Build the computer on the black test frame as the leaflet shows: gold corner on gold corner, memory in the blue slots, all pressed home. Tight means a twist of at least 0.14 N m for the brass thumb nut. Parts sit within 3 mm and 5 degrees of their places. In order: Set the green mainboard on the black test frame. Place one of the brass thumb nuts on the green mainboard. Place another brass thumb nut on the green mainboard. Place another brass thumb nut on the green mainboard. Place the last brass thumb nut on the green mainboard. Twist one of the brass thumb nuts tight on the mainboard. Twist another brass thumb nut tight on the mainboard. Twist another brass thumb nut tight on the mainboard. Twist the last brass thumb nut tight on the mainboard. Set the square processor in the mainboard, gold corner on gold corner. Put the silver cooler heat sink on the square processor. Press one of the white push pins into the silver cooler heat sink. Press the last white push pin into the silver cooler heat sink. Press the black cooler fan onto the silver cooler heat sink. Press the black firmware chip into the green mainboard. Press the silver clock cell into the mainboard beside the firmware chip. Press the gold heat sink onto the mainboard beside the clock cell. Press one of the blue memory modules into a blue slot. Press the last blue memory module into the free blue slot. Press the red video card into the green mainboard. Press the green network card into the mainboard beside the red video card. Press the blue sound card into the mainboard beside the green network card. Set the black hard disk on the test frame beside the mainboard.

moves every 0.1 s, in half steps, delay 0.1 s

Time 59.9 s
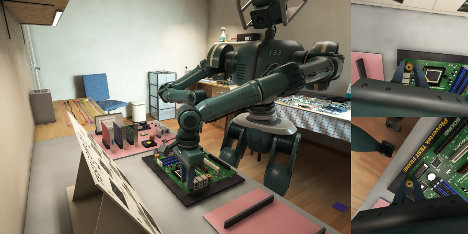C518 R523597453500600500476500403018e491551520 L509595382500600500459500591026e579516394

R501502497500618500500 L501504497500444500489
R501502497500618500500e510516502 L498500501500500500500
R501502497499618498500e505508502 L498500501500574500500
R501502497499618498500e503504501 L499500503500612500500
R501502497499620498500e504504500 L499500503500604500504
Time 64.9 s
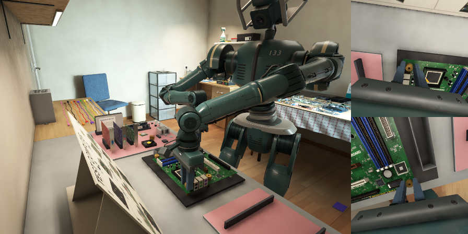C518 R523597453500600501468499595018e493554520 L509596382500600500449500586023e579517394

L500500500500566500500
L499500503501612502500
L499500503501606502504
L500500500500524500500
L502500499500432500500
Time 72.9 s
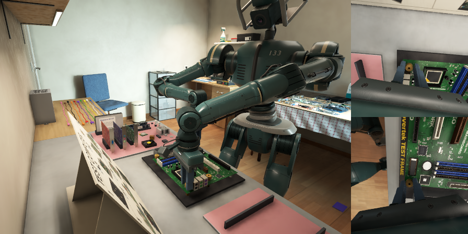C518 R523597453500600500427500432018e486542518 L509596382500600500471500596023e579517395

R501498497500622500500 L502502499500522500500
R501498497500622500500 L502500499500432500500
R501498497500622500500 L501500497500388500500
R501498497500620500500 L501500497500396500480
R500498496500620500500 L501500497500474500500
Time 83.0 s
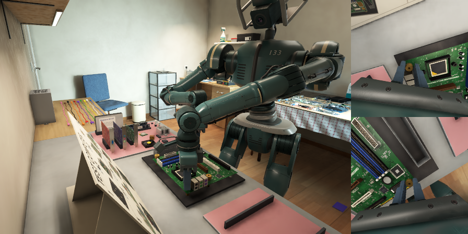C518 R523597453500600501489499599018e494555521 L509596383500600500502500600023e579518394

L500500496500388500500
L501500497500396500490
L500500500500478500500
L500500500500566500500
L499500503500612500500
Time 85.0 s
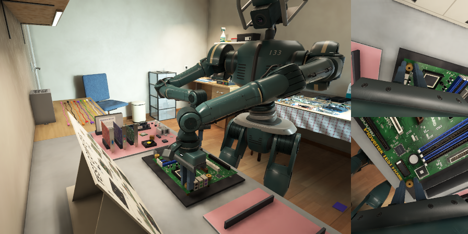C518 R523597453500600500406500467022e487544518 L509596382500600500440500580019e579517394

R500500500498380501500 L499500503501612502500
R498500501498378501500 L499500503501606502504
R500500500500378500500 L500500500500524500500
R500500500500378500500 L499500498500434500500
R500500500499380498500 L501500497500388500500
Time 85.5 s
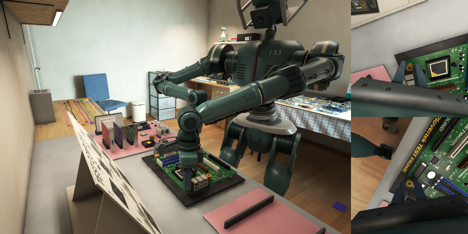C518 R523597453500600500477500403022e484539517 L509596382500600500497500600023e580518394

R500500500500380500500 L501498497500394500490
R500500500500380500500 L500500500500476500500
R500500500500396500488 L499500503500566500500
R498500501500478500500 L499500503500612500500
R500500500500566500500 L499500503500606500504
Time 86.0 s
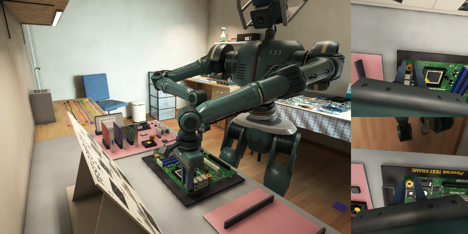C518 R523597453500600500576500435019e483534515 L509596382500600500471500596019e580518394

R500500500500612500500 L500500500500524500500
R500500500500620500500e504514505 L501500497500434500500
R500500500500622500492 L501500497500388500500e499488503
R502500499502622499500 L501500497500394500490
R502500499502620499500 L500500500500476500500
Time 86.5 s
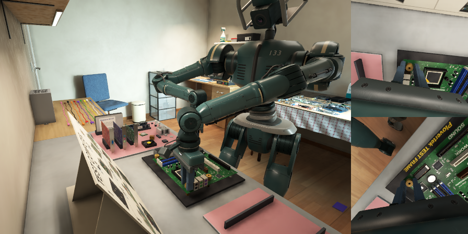C518 R523597453500600500485500401018e484537517 L509596382500600500450500586023e580517394

R501500497500620500500 L499502503500566500500
R501500497500622500500 L499502503500612500500
R501498497500622500500 L499502503502606499504
R501498497500622500500 L500502500502524499500
R501498497500620500500 L501500497500434500500
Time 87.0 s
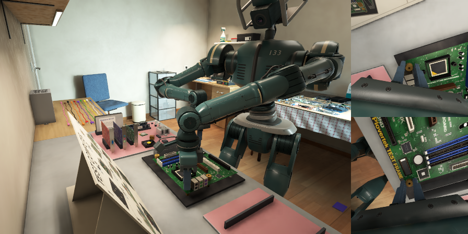C518 R523597453499600500405500470018e486543518 L509596383500600500503500600023e579518394

R501498497500620500500 L503498497498388501500
R500498496500622500500 L501500497498394501490
R500498496500622500500 L500500500500476500500
R500498496500620500500 L499500503500566500500
R500498496500620500500 L499500503502612499500
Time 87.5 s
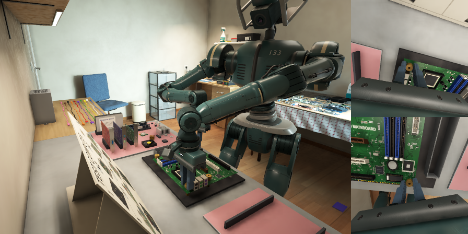C518 R523597453500600501423499564018e490550520 L509596382500600500444500583019e580517394

R501498497498608501510 L499500503502606499504
R501498497497532499504 L500500500500524500500
R501498497499448498500 L501500497500434500500
R500500500500404500500 L500500496500388500500
R500500500498396501500 L501500497498394501490e497490499
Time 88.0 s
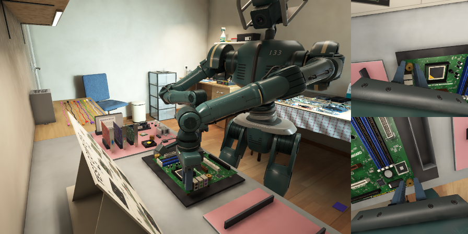C518 R523597453500600501451500587023e492553520 L509596382500600500469500595023e580518394

R500500500498396501500 L500500500498478501500
R500500500500396500500 L501500502500566500500
R500500500500396500500 L499500503502612499500
R500500500500410500488 L499500503502604499504
R500500500500482500500e496490500 L500500500500522500500
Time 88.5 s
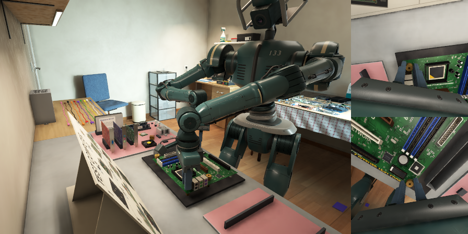C518 R523597453500600500401500511022e488547519 L509596382500600500492500600019e579518394

R500500500500562500500 L501500497500434500500
R500500500500604500500 L501500497500388500500
R500500500500612500500 L502500499500394500490
R502500499500612500500 L500498500500474500500
R502500499500608500500 L500498500500558500500
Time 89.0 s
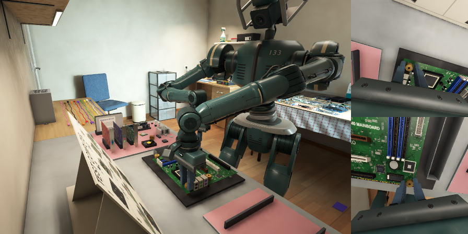C518 R523597453499600500426499568019e490549520 L509596382500600500440500580020e579518394

R504500498499578498500 L499498503500602500500
R504500498499544498500 L499498503501604502500
R503500497499518498500 L499498503501566502500
L500498500500524500500
R501500497
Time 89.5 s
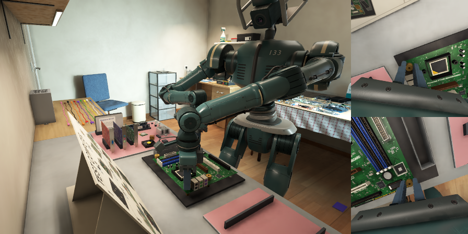C518 R523597453500600501467499594018e492553520 L509596382500600500505500600019e580518394

hold
hold
L500498500
hold
L500496500
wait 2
L500496500500456500510
L501496497500410500504
L501496497500390500500e496488502
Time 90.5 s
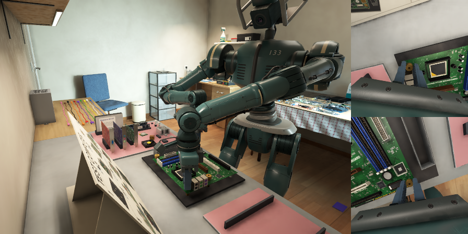C518 R523597453500600501467499594018e492553520 L509596382500600500484500599023e580518394

L503502497500406500490
L500502500500484500500
L499502503500570500500
L499502503500612500500
L499502503500606500504
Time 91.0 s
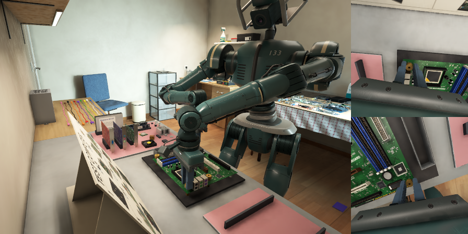C518 R523597453500600501467499594018e492554520 L509596382500600500460500592019e580517394

L500502500500524500500
L501502497500434500500
L501500497500388500500
L501498497500394500490
L500498500500476500500
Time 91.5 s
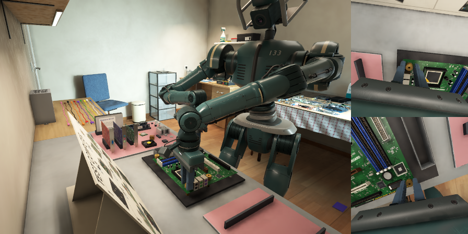C518 R523597453500600501467499594018e492554520 L509596382500600500450500586022e580517394

L499500503500566500500
L499500503500612500500
L499500503500606500504
L500500500500524500500
L501500497500434500500
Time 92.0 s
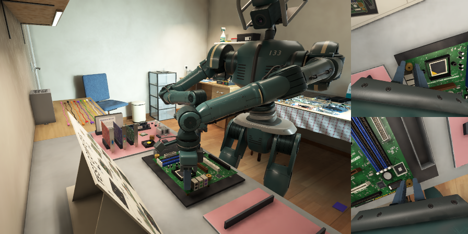C518 R523597453500600501467499594018e492554520 L509596382500600500500500600023e580518394

L501500497500388500500e499488503
L501500497500394500490
L500500500500476500500
L500500500500566500500
L499500503502612499500
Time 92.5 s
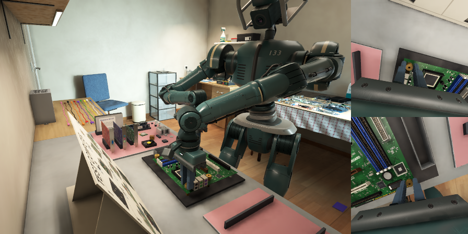C518 R523597453500600501467499594018e492554520 L509596382500600500451500587019e579517394

L499500503502606499504
L500500500500524500500
L499500498500434500500
L500500496500388500500
L501500497500394500490
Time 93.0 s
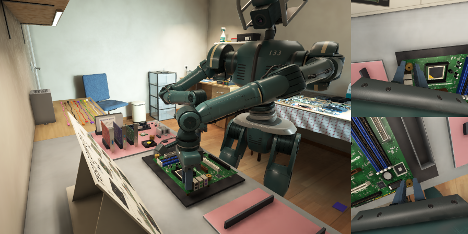C518 R523597453500600501467499594018e492554520 L509596382500600500469500595023e579518394

L502500499500476500500
L501500502500566500500
L500500504500612500500
L500500504500606500504
L501500502500524500500
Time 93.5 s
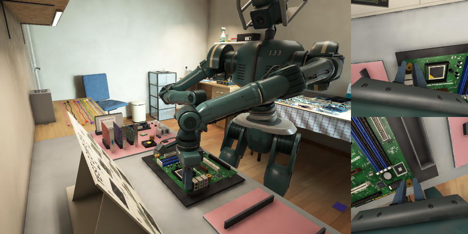C518 R523597453500600501467499594018e492554520 L509596382500600500491500600019e580518394

L501500497500434500500
L500500496500388500500e499492503
L501500497500396500490
L500500500500478500500
L499500503500566500500
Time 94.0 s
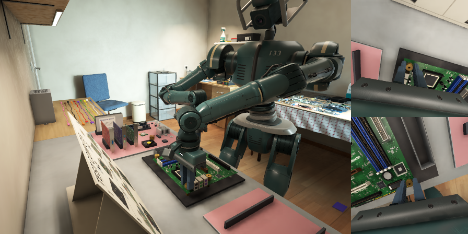C518 R523597453500600501467499594018e492554520 L509596382500600500440500580020e579517394

L499500503500612500500
L499500503502604499504
L500500500502522499500
L499500498501434502500
L501500497498388501500
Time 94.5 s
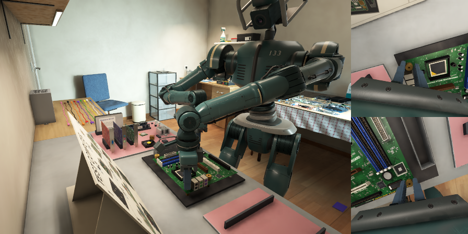C518 R523597453500600501467499594018e492554520 L509596383501600500489500599023e579518394

L503500497500396500490
L502500499500478500500
L500500500500566500500
L499500503500612500500
L499500503500604500504
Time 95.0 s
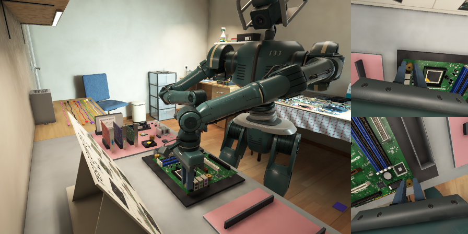C518 R523597453500600501467499594018e492554520 L509596382500600500461500592019e580518394

L500500500500524500500e499494503
L499500498500434500500
L501500497500388500500
L501500497500394500490
L501500497500476500500
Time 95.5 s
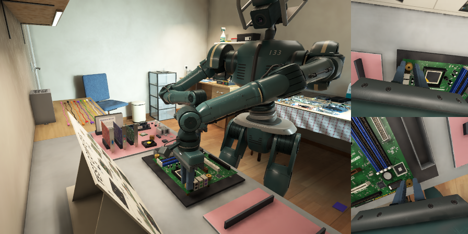C518 R523597453500600501467499594018e492553520 L509596382500600500458500591023e580517394

L499500503500566500500
L499500503500612500500
R501500497498494501510 L499500503502606499504
R501500497498460501504 L500500500500524500500
R501500497500422500500 L499500498500434500500
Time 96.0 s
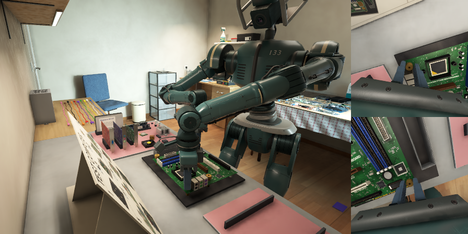C518 R523597453500600500463500593024e492553520 L509596383500600500503500600023e580518394

R500500500500406500500 L500500496500388500500
R500500500500402500500 L502500499500396500490
R500500500500402500500 L500500500500476500500
R500500500500402500500 L500500500500566500500
R499500503499402498500 L499500503500612500500
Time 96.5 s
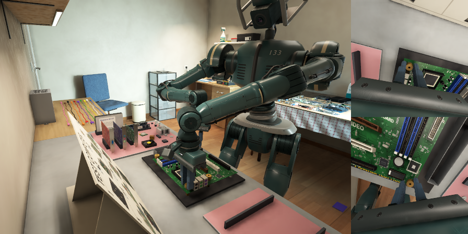C518 R523597453499600500405499532022e489548519 L509596382500600500451500587019e580518394

R501500502499416498488 L499500503500604500504
R500500500500488500500 L500500500500524500500e498496501
R500500500500566500500e505510502 L500500500500434500500
R500500500500604500500 L499498498500388500500
R500500500500612500500 L501498497500394500490
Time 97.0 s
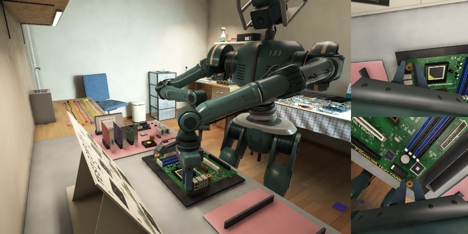C518 R523597453500600500402500521019e488546519 L509596382500600500469500595023e579517394

R502500499500612500500 L502500499500472500500
R502500499500608500500 L499500503500558500500
R502500499500578500500 L499500503500602500500
R502500499499544498500 L500500504500604500500
R501500497499520498500 L501500502500566500500
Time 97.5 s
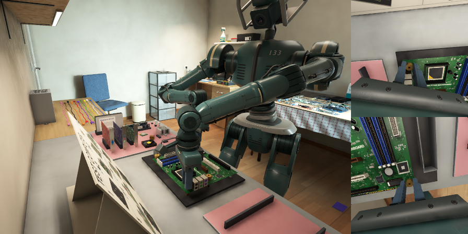C518 R523597453499600500451499587019e491552520 L509596382500600500486500599019e579518394

hold
L500500500502504499500
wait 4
L500502500
hold
hold
L502502499501456502510
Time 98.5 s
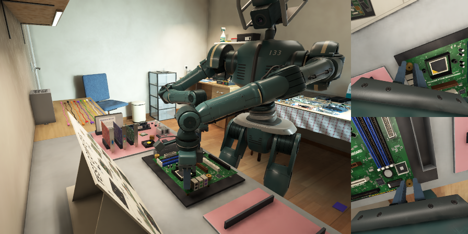C518 R523597453500600500456500590019e492552520 L509596382501600500506500600019e579518394

L501502497500410500504
L500502496500390500500
L500500500498406501490
L501500497498484501500
L501498502500570500500
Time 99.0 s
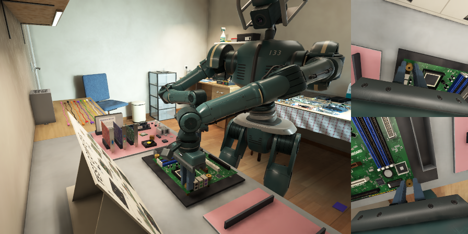C518 R523597453500600500456500590019e492552520 L509596382500600500447500585020e580518394

L500498504502612499500
L499498503502604499504
L500498500500524500500
L501500497500436500500e494492502
L501502497500388500500
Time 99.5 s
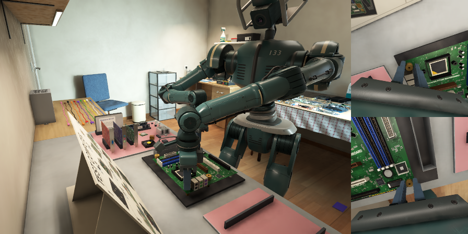C518 R523597453500600500456500590019e492552520 L509596382500600500502500600023e580518394

L501500497498396501490
L502500499500478500500
L500500500500566500500
L499500503500612500500
L499500503500606500503
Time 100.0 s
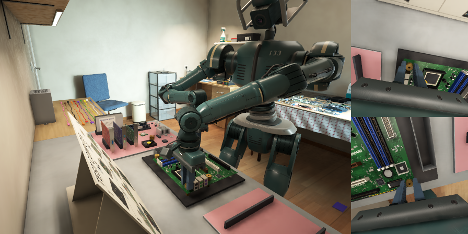C518 R523597453500600500456500590019e492553520 L509596382500600500451500587019e580517394

L500500500502524499500
L501500497500434500500
L501500497500388500500
L501500497500396500490
L500500500500478500500
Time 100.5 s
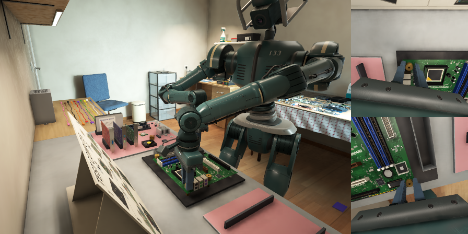C518 R523597453500600500456500590019e492553520 L509596382500600500458500591023e580518394

L498500501500566500500
L499500503500612500500
L499500503500606500503
L500500500500524500500
L501500497500434500500
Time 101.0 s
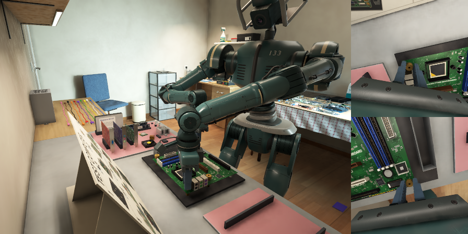C518 R523597453500600500456500590019e492553520 L509596382500600500491500600020e580518394

L501500497500388500500e499488503
L501500497500396500490
L500500500500478500500
L499502503500566500500
L499500503500612500500
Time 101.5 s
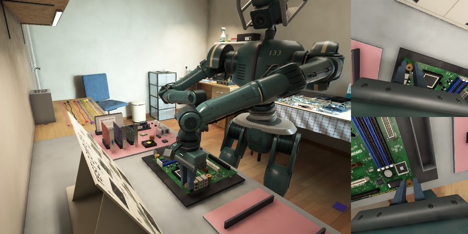C518 R523597453500600500456500590019e492553520 L509596382500600500440500580020e579517394

L499500503500606500503
L500500500502524499500
L501500497500434500500
L501500497500388500500
L503500497498396501490
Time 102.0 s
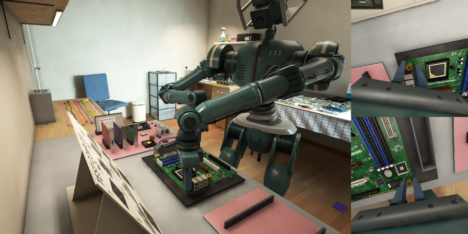C518 R523597453500600500456500590019e492553520 L509596382500600500479500598023e579518394

L501500497500478500500
L498500501500566500500
L499500503500612500500
L500500504500606500503
L500500500502524499500
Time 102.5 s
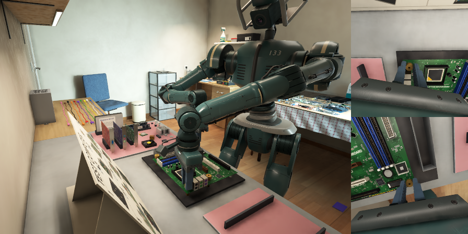C518 R523597453500600500456500590019e492553520 L509596382500600500470500595020e580518394

L499500498500434500500
L501500497500388500500
L501500497500396500490
L501500497500478500500
L498500501500568500500e501496502
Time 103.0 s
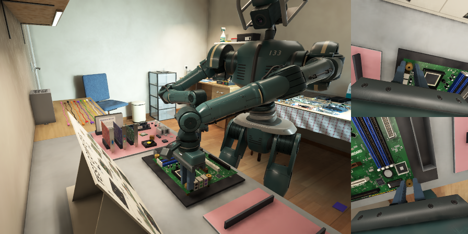C518 R523597453500600500456500590019e492553520 L509596382500600501442500582023e580518394

Re499498498 L499500503501612502500
L499500503500606500503
L501500502500524500500
R501500497500492500510 L502500499500434500500
R501500497500452500504 L502500495500388500500
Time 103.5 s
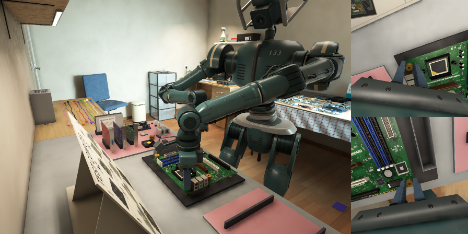C518 R523597453500600500456500590019e491552520 L509596383500600500497500600023e579518394

R502500499498410501500 L501500497500396500490
R501500502498390501500 L500500500500478500500
R498500501500388500500 L498500501500566500500
R498500501500388500500 L499500503500612500500
R500500500499388498500 L499500503500606500503
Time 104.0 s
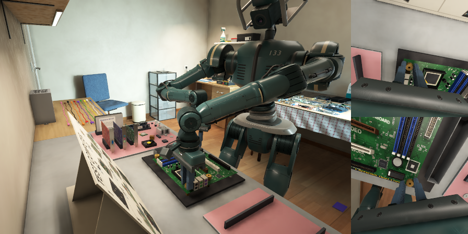C518 R523597453499600500407499536023e489548519 L509596382500600500460500592020e580518394

R501500502500386500500 L500500500500524500500
R500500500500386500500 L502500499500434500500
R500500500500386500500 L501500497500388500500
R500500500500402500488 L501500497500396500490
R500500500500480500500 L500500500500478500500
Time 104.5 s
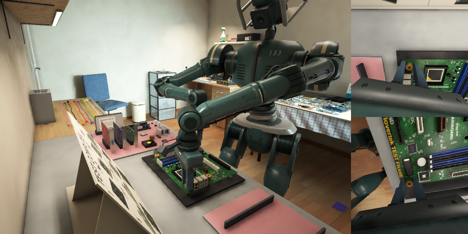C518 R523597453500600500422500438023e486542518 L510596382500600500458500591023e580518394

R500500500500562500500 L499500503500566500500
R499500498500604500500 L499500503500612500500
R500500500500612500500 L499500503500606500503
R500500500500614500500 L500500500500524500500
R500500500500614500500e509516505 L502500499500434500500e498492501
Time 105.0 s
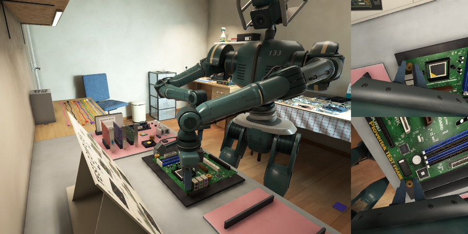C518 R523597453500600500403500476019e487545518 L509596382500600500499500600023e580518394

R500500500500614500500 L501500497500388500500
R500500500502614499500 L501500497500394500490
R502500499502614499500 L500500500500466500500
R502500499500608500500 L498500501500542500500
R502500499500578500500 L499500503500582500500
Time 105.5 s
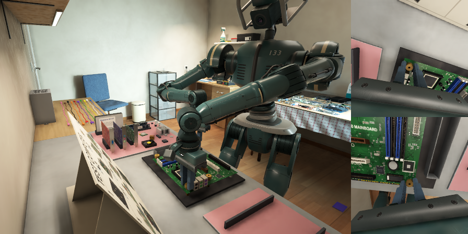C518 R523597453500600501429499571019e490550520 L509596382500600500442500581019e580517394

R501500497499544498500 L499500503501586502500
R501500497499520498500 L501500502501556502504
hold
L500500500
hold
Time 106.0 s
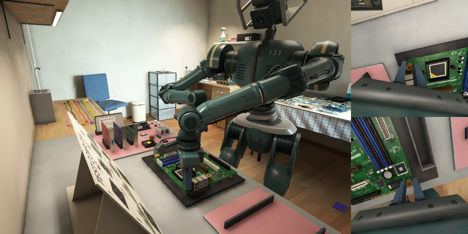C518 R523597453500600501462499592019e492553520 L509596382500600500491500600019e580518393

L500500500500500500504
hold
hold
L500500500500464500510
L501500497500426500504
L501500497500410500500
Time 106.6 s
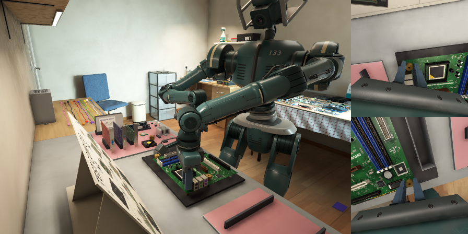C518 R523597453500600501462499593018e492553520 L509596382500600500474500597023e580518393

L501500497500424500490
L500500500500496500500
L499500503500574500500
L499500503500614500500
L499500503502606499503
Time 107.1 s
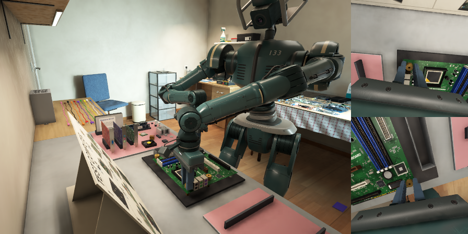C518 R523597453500600501462499593018e492553520 L509596382500600500470500596020e580518393

L500500500500524500500
L501500497500434500500e496492502
L501500497500388500500
L501500497500396500488
L500500500500478500500
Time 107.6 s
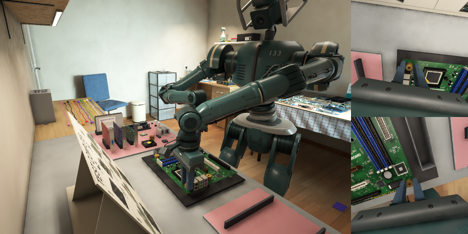C518 R523597453500600501462499593018e492553520 L509596382500600500449500586023e580517394

L499500503500566500500
L499500503500612500500
L501500502500606500504
L501500502500524500500
L501500497500434500500
